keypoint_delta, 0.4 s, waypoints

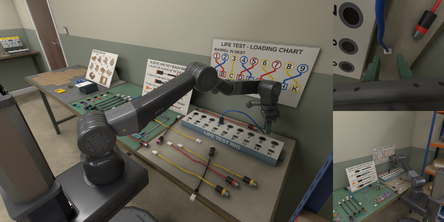R 505 550 728, 16 98 -8, 26 4 97, 32. Base. Camera 605, -1 51 86, 100 2 0

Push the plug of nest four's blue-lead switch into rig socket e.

R498529499500501501500500501
